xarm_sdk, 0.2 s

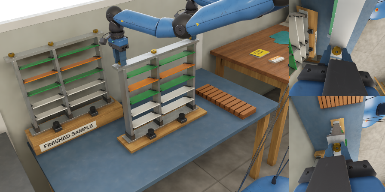R 649 66 491, 0 0 -100, -100 -4 0, 26. L 655 517 492, 0 0 -100, -100 -6 0, 37. Base. Camera -467 1139 1074, 71 -47 -52, -59 -81 -7
right.set_servo_cartesian([648.9, 65.7, 491.5, 179.8, -0.2, -87.9])
right.set_gripper_position(238)
left.set_servo_cartesian([655.3, 517.1, 491.6, 180.0, -0.1, -86.7])
left.set_gripper_position(338)
base.move(0.0, 0.0, 0.0)

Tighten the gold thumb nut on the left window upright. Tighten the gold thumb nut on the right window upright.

right.set_servo_cartesian([649.0, 66.3, 491.0, 179.7, 0.0, -61.4])
right.set_gripper_position(334)
left.set_servo_cartesian([655.7, 517.0, 491.9, 180.0, -0.1, -60.4])
